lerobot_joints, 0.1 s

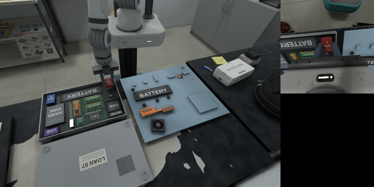R joints 22 34 128 0 18 148, 435 -151 52, 0 0 -100, -18 98 0, 33. Torso joints 486. Base. Camera 942 -93 536, -64 13 -76, 17 99 3
{"j1.pos": 21.8, "j2.pos": 34.1, "j3.pos": 128.3, "j4.pos": -0.4, "j5.pos": 17.6, "j6.pos": 147.9, "grip.pos": 30, "t1.pos": 486.1, "forward.pos": 0.0, "left.pos": 0.0, "turn_left.pos": 0.0}

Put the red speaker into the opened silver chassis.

{"j1.pos": 21.8, "j2.pos": 35.7, "j3.pos": 128.0, "j4.pos": -0.4, "j5.pos": 16.1, "j6.pos": 147.9, "grip.pos": 20, "t1.pos": 486.1, "forward.pos": 0.0, "left.pos": 0.0, "turn_left.pos": 0.0}
